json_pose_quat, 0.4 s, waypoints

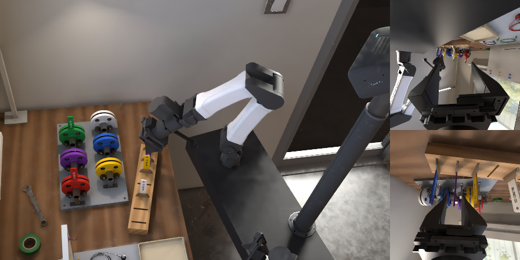R 302 -435 119, 56 -30 -77, 46 89 -1, 32. L 210 35 151, 38 -82 -43, 85 49 -18, 75. Camera 686 418 1384, -34 -53 -77, -91 40 13
{"right": {"position": [0.302, -0.435, 0.119], "rotation": [0.327, 0.220, 0.915, -0.084], "gripper": 0.032}, "left": {"position": [0.210, 0.035, 0.151], "rotation": [0.417, 0.382, 0.756, -0.330], "gripper": 0.075}}

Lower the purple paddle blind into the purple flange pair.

{"right": {"position": [0.302, -0.435, 0.109], "rotation": [0.328, 0.220, 0.915, -0.085], "gripper": 0.000}}
